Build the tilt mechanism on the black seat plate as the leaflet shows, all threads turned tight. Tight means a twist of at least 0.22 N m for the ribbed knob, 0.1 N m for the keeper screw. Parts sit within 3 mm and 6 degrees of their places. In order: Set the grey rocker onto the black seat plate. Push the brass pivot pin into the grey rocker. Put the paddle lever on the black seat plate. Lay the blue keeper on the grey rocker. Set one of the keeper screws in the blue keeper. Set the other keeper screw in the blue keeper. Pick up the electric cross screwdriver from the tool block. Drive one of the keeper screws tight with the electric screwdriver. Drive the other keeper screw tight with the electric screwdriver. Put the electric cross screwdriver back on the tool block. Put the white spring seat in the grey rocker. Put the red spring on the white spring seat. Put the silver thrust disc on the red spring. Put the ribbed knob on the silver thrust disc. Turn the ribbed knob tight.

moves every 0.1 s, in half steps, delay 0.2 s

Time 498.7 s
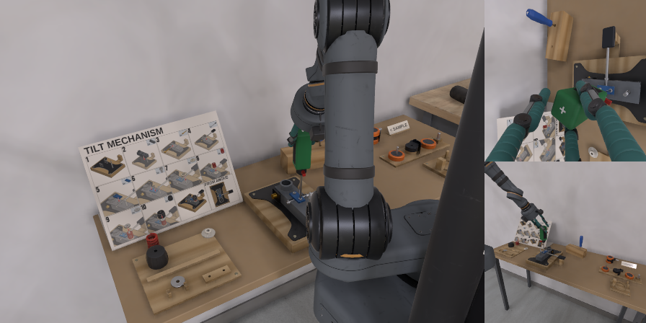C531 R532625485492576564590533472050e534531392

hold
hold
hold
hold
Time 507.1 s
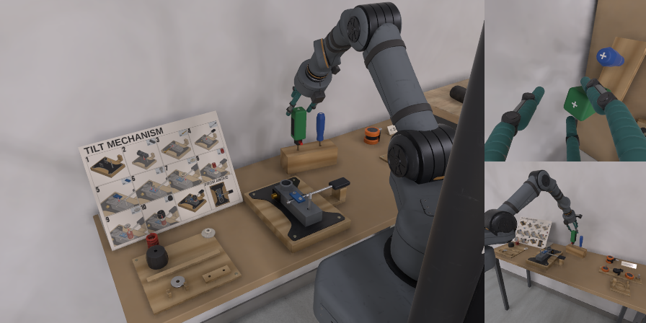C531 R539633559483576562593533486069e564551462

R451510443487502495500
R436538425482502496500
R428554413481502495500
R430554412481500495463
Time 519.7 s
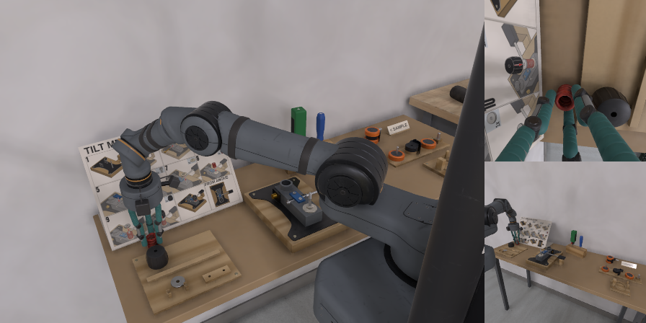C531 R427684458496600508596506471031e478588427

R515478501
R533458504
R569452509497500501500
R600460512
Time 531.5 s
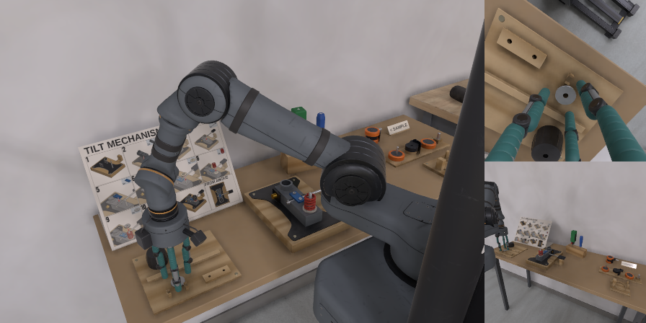C531 R449687424500600500523500403051e481564413

hold
hold
R500500500500500500475
hold
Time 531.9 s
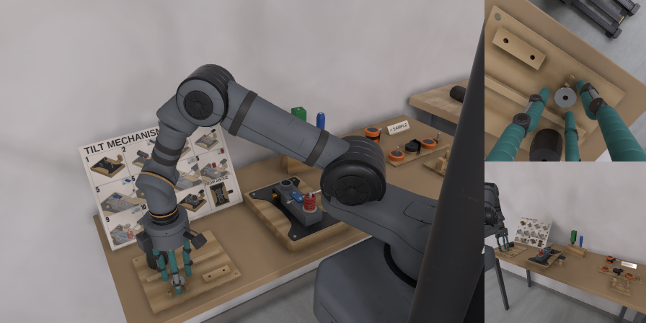C531 R449688424499600500523501403051e481565414

hold
hold
hold
hold
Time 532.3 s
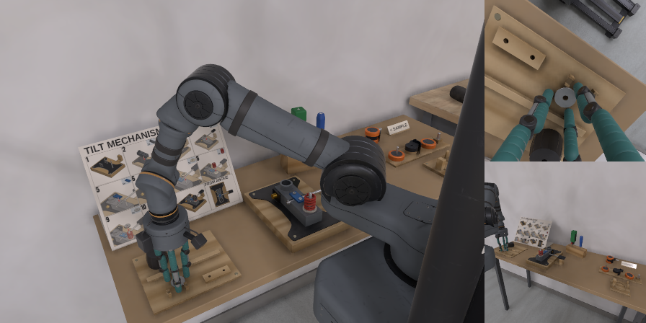C531 R449688424499600500523501403036e481565414

hold
R498500499500500500492
hold
R500500500
hold
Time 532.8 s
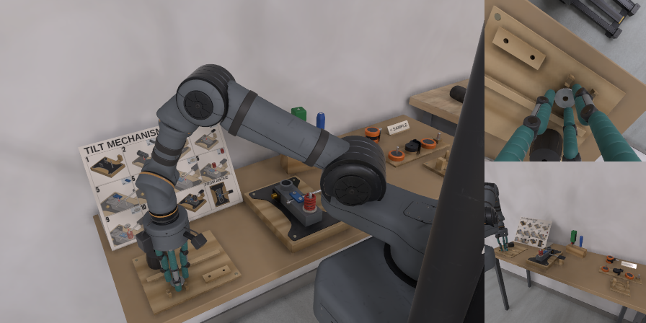C531 R449688424499600500523501403033e481565414

hold
hold
R500468500
R507440505
R539438521
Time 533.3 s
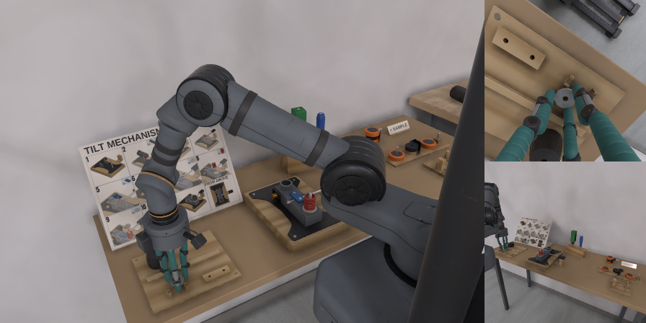C531 R449688424500600500523500403033e481565414

R575452539
R594462550
R601468555
R603470556
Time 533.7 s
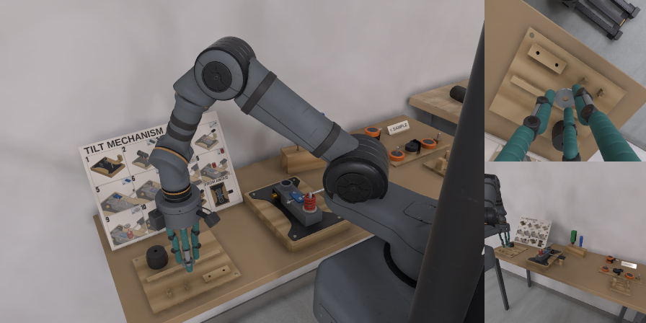C531 R459675429499600501523501403033e490554416

R602470553
R602470553501500498500
R603470556
R603470556
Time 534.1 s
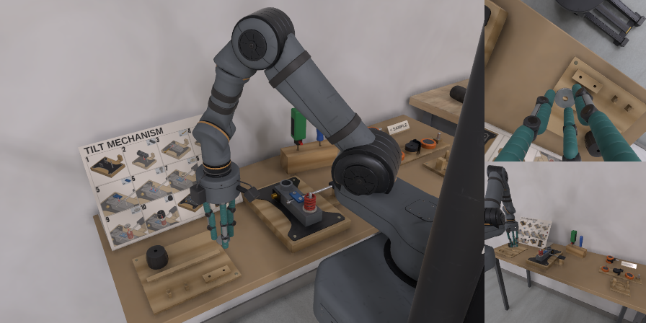C531 R481669441498600501523501403033e506544425

R601470555
R601470555
R601470555
R601470555
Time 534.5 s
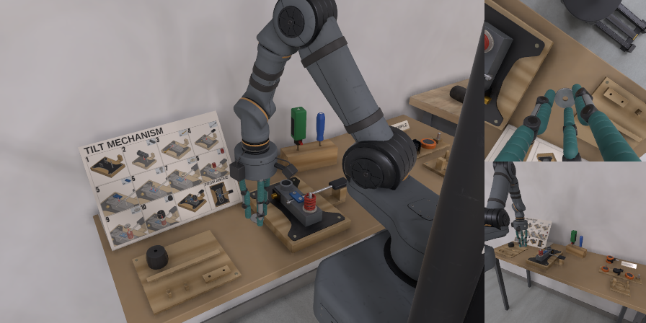C531 R503662453499600501523501403033e525538431

R601470555
R601470555
R594476552
R566502535
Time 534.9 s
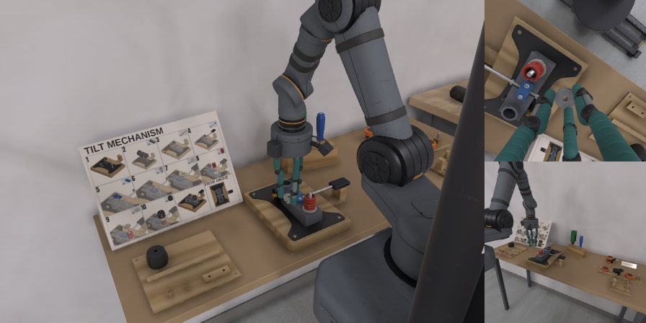C531 R525655465499600501523501403033e544534435

R534528519503500499500
R510528508
hold
hold
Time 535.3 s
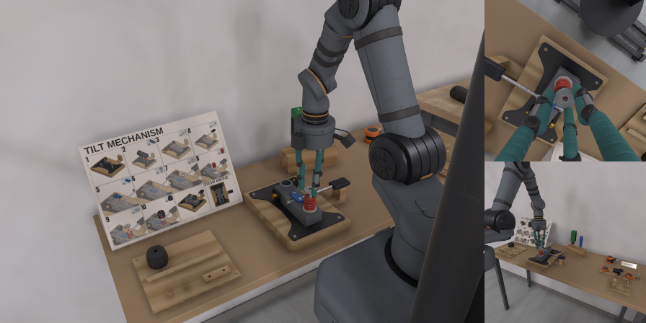C531 R538657472499600501523501403033e553534439

R501498498
hold
R499504502
R501508503499500497500
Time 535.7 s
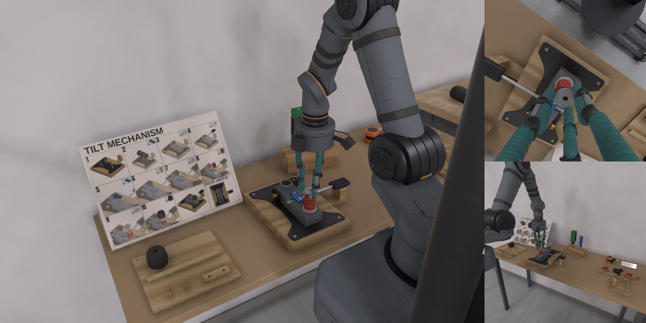C531 R538657472499600502523502403033e553534440

R501512503
R502514501
R500514500
R500512500
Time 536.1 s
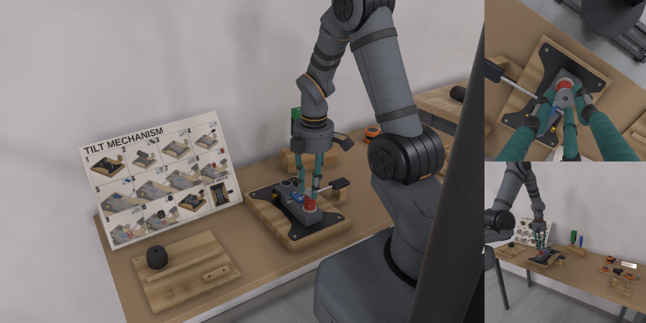C531 R538659472500600501523501403033e552535442

R500508500
hold
hold
hold
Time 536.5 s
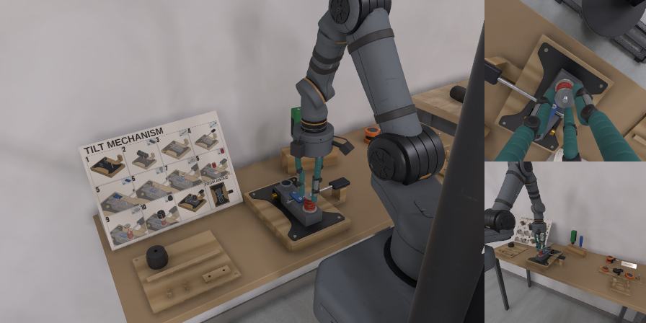C531 R538662472500600501523501403033e551537444

R500500500500500500513
R500500500
hold
hold
hold
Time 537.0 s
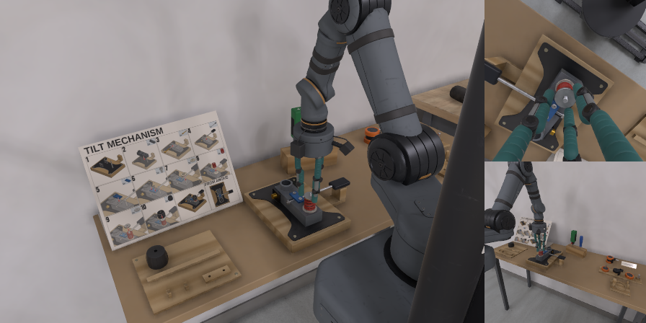C531 R538662472500600501523501403040e551537444

hold
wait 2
R481476495500498500500
R454460487500494500527
R417476476500492500500
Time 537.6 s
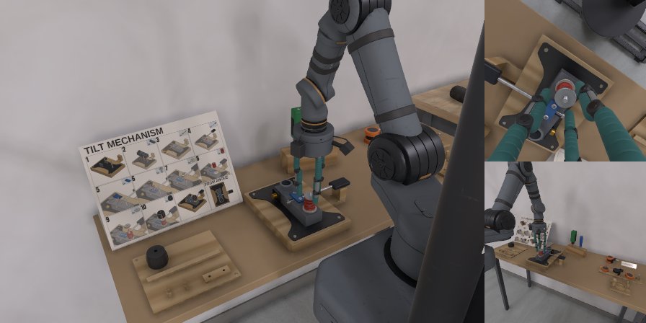C531 R538661472500600501523501403046e551537444

R389504467500492500500
R374518466500492500500
R372520465500490500500
R377520465499490502500
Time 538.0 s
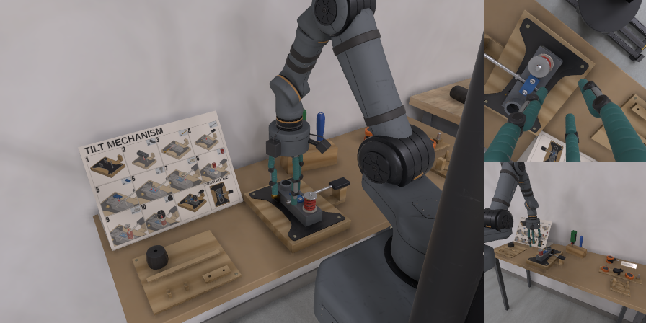C531 R519658467500600501528501404064e542535438

R377518465499492502500
R374518466499492502500
R375520464499490502500
R377520465501490503500
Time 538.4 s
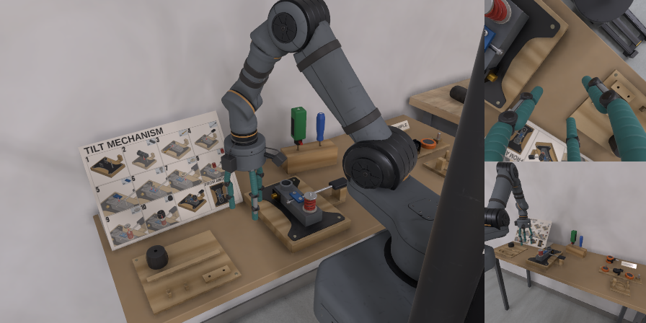C531 R492662459501600501534501406073e522541435

R377518465501492503500
R376518466501492503500
R376520466499492502500
R374520466499492502500
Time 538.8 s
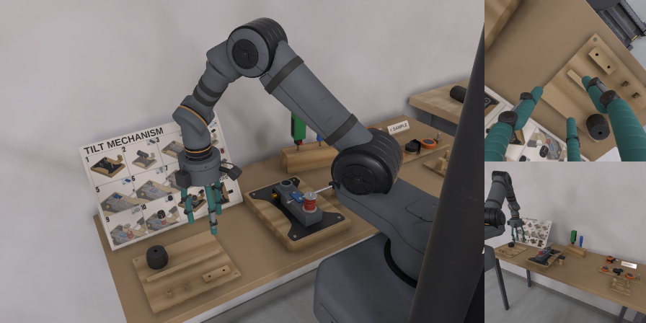C531 R465666451501600501540500409073e503550430

R380518468501492503500
R405514473501492503500
R436510483501494503500
R470504495
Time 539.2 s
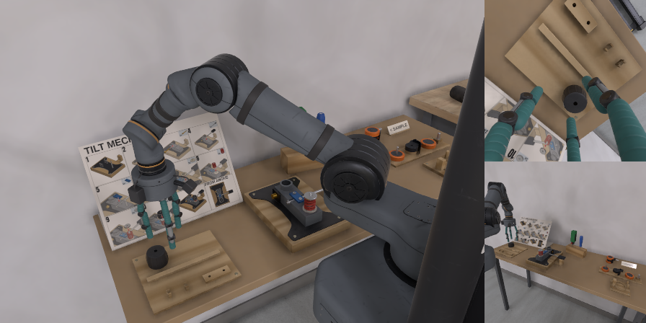C531 R439670444501600500546500411074e486563424

R491500501
hold
hold
R500510500
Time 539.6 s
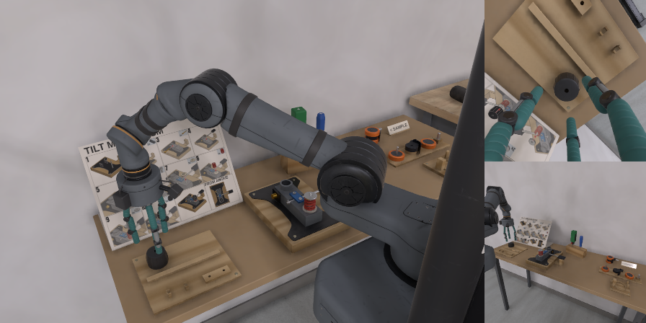C531 R433671442500600501547500412074e481569421

R500522500
R499532497499500502500
R499536497
R501544498
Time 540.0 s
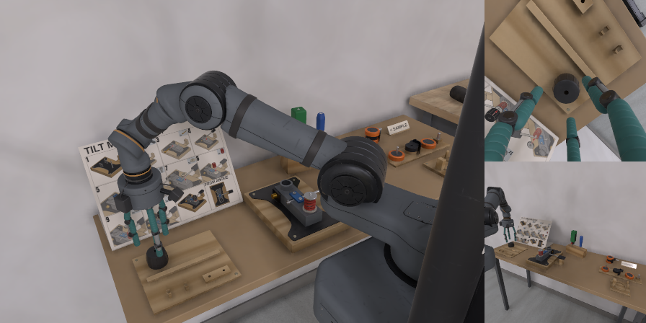C531 R433674442500600501547501412073e480570421

R499546502
R499540502
R499528502
R500514500
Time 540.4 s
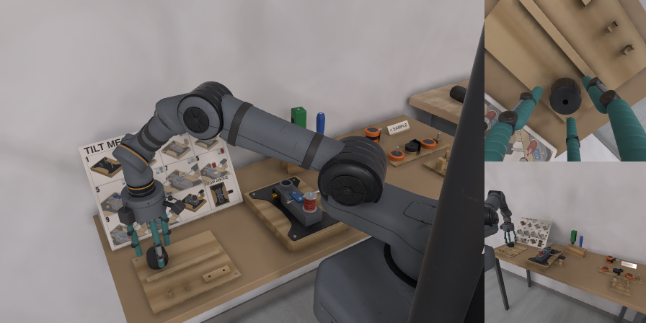C531 R433684442499600500547501412074e479576422

hold
hold
hold
hold
R500500500500500500471
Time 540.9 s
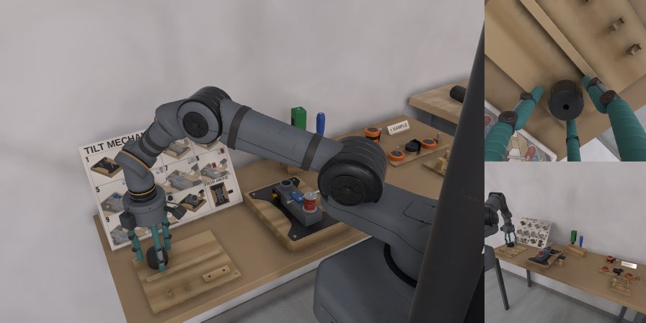C531 R433686442499600500547501412073e478578422

hold
hold
hold
hold
hold
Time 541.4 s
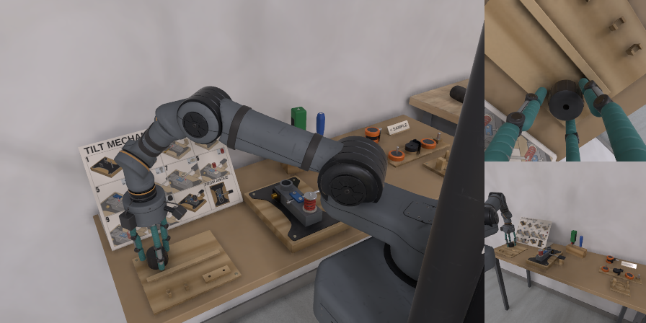C531 R433686442499600500547501412057e478578422

hold
hold
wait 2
R500472500
R506444500500496500500
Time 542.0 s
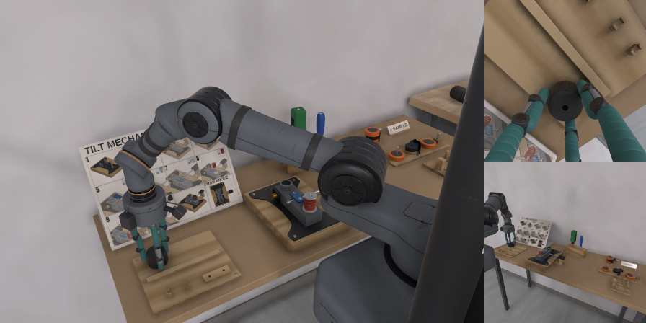C531 R433686442499600500547501412053e478578422

R537434510500488500500
R573442521500480500500
R601454531498476499500
R618464533499476497500
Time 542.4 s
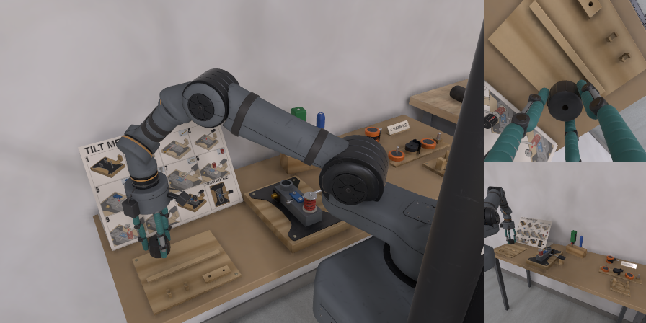C531 R438676443498600501553502415053e482570423

R622472533499476497500
R622472533499474497500
R623472535499474497500
R623472535499474497500
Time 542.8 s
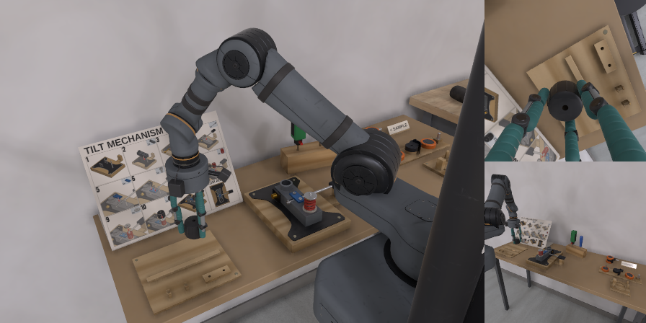C531 R462668451498600501567502426053e499554428

R623472535499476497500
R623472535499476497500
R623472535499474497500
R622472535499474497500
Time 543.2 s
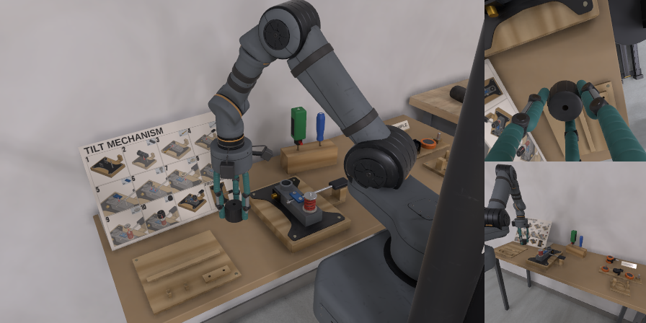C531 R489662458498600501580502440053e518543434

R622472535498476499500
R622472535498476499500
R623472535499476497500
R615478534501476498500
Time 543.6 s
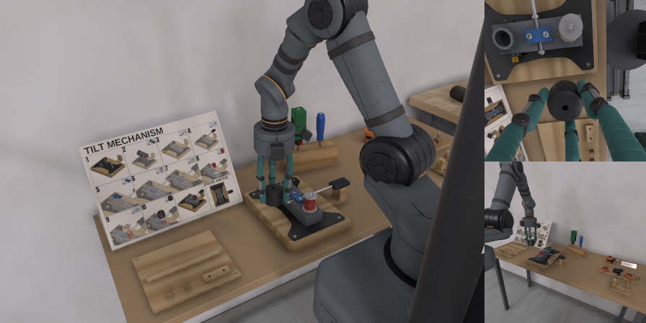C531 R515655466498600500590502456053e539536437

R583504524501482498500
R546528513501490498500
R515526506
R501510503
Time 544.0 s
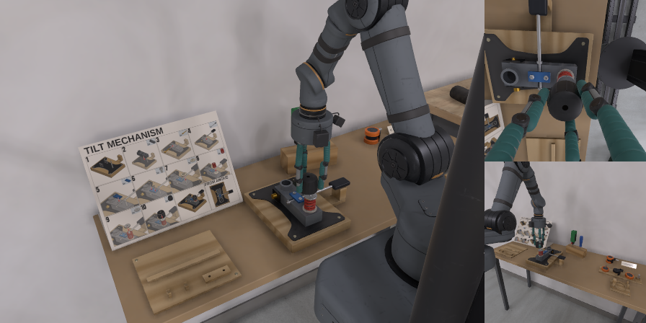C531 R537654472498600499596502471053e556534438

hold
hold
R502504501
R501512503
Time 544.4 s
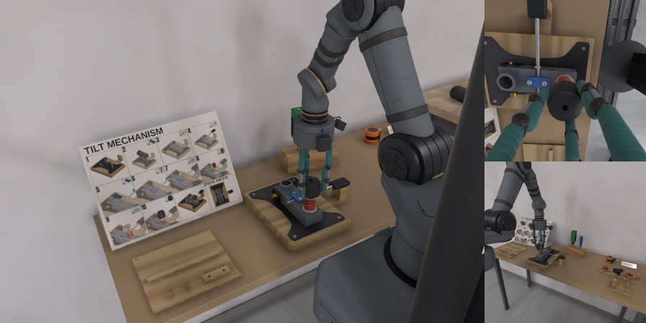C531 R538656472499600500596501471053e556535441

R501522503
R500530500
R500526500
R500516500
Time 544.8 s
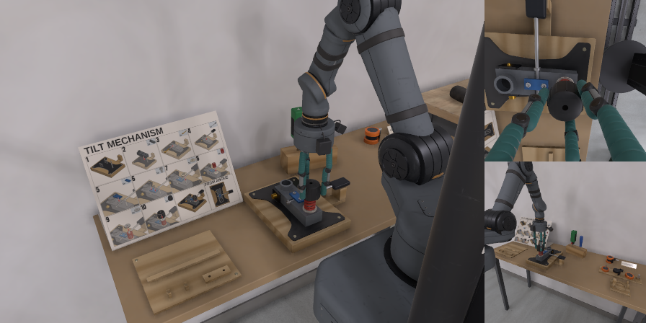C531 R538660472499600500596501471053e555536443

hold
hold
hold
R500500500
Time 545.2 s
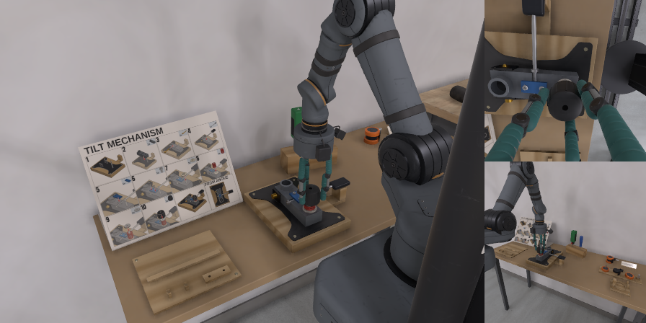C531 R538663472499600500596501471053e554538445

R500500500500508500500
R500500500500546500500
R500500500498586499500
R500500500498606499500
R500500500498610499500
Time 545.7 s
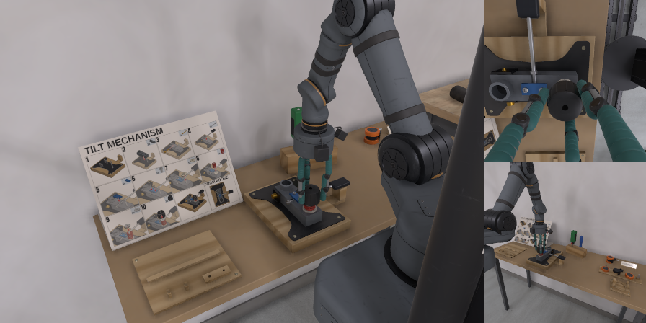C531 R538663472499600500591501458053e553538445

R500500500498610499500
R500500500498610499500
R500500500498612499500
R500500500498612499500
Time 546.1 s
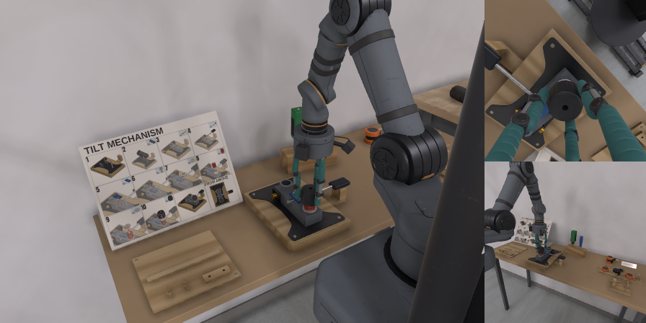C531 R538663472499600501533501406053e551538445

R500500500497610501500
R500500500497610501500
R500500500497610501500
R500500500497610501500
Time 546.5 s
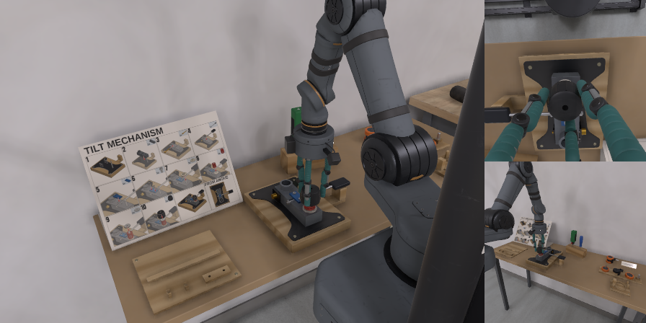C531 R538663472499600501453501412053e549537445

R500500500497610501500
R500500500497610501500
R500500500497610501500
R500500500497610501500
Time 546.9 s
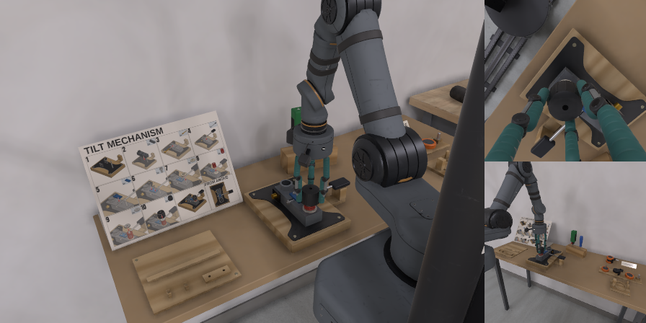C531 R538663472500600501403500475053e547537445

R500500500498610499500
R500500500498610499500
R500500500498610499500
R500500500496610499500
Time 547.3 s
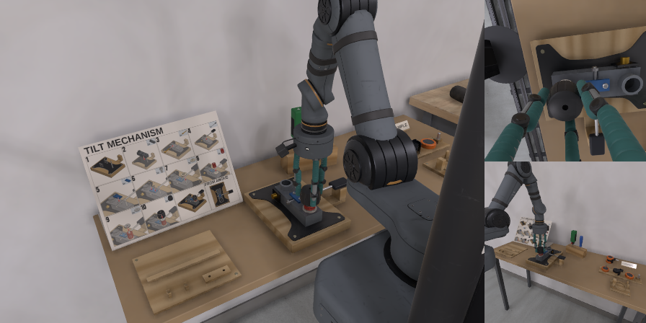C531 R538663472499600500416499554053e545537444

R500500500496610499500
R500500500498608499500
R500500500498610499500
R498500499498610499500
